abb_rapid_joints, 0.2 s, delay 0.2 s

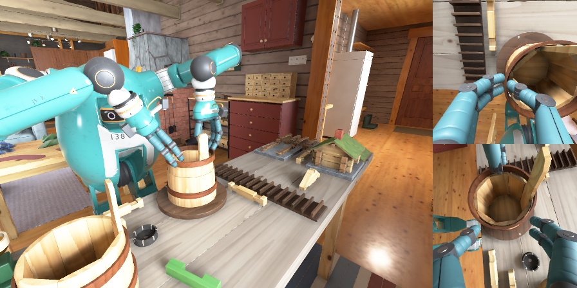R joints 72 46 -44 108 92 -81 77, 429 -12 173, -1 52 -85, 99 -9 -6, 84, tips 0 -51 146, 12 50 147, -12 50 147. L joints 109 58 -92 108 -77 79 -22, 432 138 158, 2 5 -100, -3 -100 -5, 3, tips 0 12 145, 12 -8 147, -12 -9 146. Torso joints 479. Base. Camera 888 -268 364, -68 66 -31, 70 72 -1
T_ROB_R: MoveAbsJ [71.9,45.6,-44.0,107.5,91.6,-80.7,77.2], vmax, fine, tool0;
T_ROB_R: g_MoveTo 84.5;
T_ROB_R: Set_thumb [0.0,-51.5,145.7];
T_ROB_R: Set_index [11.5,50.0,146.8];
T_ROB_R: Set_middle [-11.5,50.1,146.7];
T_ROB_L: MoveAbsJ [109.2,58.1,-91.7,108.3,-76.9,78.7,-22.0], vmax, fine, tool0;
T_ROB_L: g_MoveTo 3.1;
T_ROB_L: Set_thumb [0.0,11.6,144.8];
T_ROB_L: Set_index [11.5,-8.3,146.7];
T_ROB_L: Set_middle [-11.5,-8.9,146.4];
Set_torso [479.5];
Set_base [0.0,0.0,0.0];

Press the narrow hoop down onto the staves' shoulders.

T_ROB_R: MoveAbsJ [72.0,45.4,-44.0,107.4,91.5,-80.6,77.2], vmax, fine, tool0;
T_ROB_R: g_MoveTo 85.1;
T_ROB_R: Set_thumb [0.0,-52.0,145.6];
T_ROB_R: Set_index [11.5,50.4,146.7];
T_ROB_R: Set_middle [-11.5,50.5,146.6];
T_ROB_L: MoveAbsJ [107.2,63.1,-88.5,112.9,-79.0,74.6,-35.5], vmax, fine, tool0;
T_ROB_L: g_MoveTo 64.2;
T_ROB_L: Set_thumb [0.0,45.0,145.6];
T_ROB_L: Set_index [11.5,-42.4,146.7];
T_ROB_L: Set_middle [-11.5,-42.7,146.5];
Set_base [0.0,-0.1,0.0];
